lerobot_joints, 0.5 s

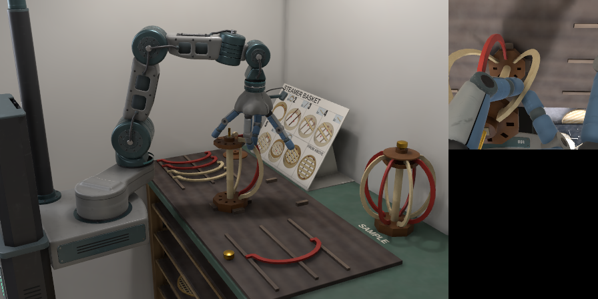R joints -35 64 7 96 -5 79 117, 502 -59 227, -3 4 -100, -77 -64 0, 4, tips 0 -13 158, 116 0 145, 0 10 158, -116 0 145. Torso joints 571. Base. Camera -287 -1317 753, 45 82 -35, 87 -49 -2
{"j1.pos": -35.2, "j2.pos": 63.8, "j3.pos": 7.0, "j4.pos": 96.3, "j5.pos": -5.2, "j6.pos": 79.2, "j7.pos": 116.7, "grip.pos": 2, "thumb_x.pos": 0.0, "thumb_y.pos": -12.6, "thumb_z.pos": 157.5, "index_x.pos": 116.1, "index_y.pos": 0.0, "index_z.pos": 145.0, "middle_x.pos": 0.0, "middle_y.pos": 10.1, "middle_z.pos": 158.0, "ring_x.pos": -115.5, "ring_y.pos": 0.0, "ring_z.pos": 144.7, "t1.pos": 571.2, "forward.pos": 0.0, "left.pos": 0.0, "turn_left.pos": 0.0}

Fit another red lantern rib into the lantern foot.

{"j1.pos": -35.2, "j2.pos": 63.9, "j3.pos": 7.0, "j4.pos": 96.3, "j5.pos": -5.3, "j6.pos": 79.2, "j7.pos": 116.7, "grip.pos": 17, "thumb_x.pos": 0.0, "thumb_y.pos": -22.2, "thumb_z.pos": 157.3, "index_x.pos": 122.5, "index_y.pos": 0.0, "index_z.pos": 139.7, "middle_x.pos": 0.0, "middle_y.pos": 23.1, "middle_z.pos": 157.9, "ring_x.pos": -121.8, "ring_y.pos": 0.0, "ring_z.pos": 140.4, "t1.pos": 571.2, "forward.pos": 0.0, "left.pos": 0.0, "turn_left.pos": 0.0}
